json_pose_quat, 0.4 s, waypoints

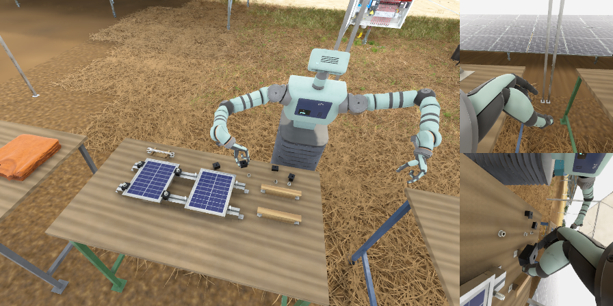R 551 -325 112, 59 36 -72, -53 85 0, 19, tips 13 16 104, 12 59 105, 5 38 53. L 524 397 195, 29 -64 -71, -91 -42 1, 34, tips 13 -7 105, 13 -71 105, 5 -36 63. Base. Camera 1355 -238 966, -70 -14 -70, -22 97 3
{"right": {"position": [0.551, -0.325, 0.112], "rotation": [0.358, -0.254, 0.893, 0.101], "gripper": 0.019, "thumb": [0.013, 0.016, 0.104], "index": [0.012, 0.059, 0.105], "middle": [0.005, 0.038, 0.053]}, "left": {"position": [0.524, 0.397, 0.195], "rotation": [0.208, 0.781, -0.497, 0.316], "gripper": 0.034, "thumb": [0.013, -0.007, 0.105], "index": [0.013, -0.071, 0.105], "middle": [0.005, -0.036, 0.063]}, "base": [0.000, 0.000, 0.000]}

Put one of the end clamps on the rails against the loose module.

{"right": {"position": [0.565, -0.272, 0.113], "rotation": [0.343, -0.352, 0.860, 0.141], "gripper": 0.004, "thumb": [0.014, 0.036, 0.099], "index": [0.015, 0.040, 0.099]}, "left": {"position": [0.525, 0.398, 0.195], "rotation": [0.208, 0.780, -0.497, 0.317], "gripper": 0.035, "index": [0.013, -0.072, 0.105]}}
